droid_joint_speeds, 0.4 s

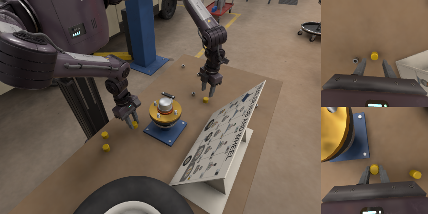R joints 93 17 -125 116 -58 -25 7, 365 -61 55, 22 0 -98, -3 -100 -1, 26. L joints 94 37 -124 73 -60 12 9, 559 291 71, 0 -1 -100, 88 -48 0, 48. Torso joints 784. Base. Camera 763 -406 664, -41 57 -71, 83 55 -4

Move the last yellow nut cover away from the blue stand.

[-0.02, 0.99, -0.05, 0.25, 0.12, -0.16, -0.84, 0.86, 0.00, 0.01, 0.00, 0.00, 0.00, 0.00, 0.00, 0.57, -0.002, 0.000, 0.000, 0.000]
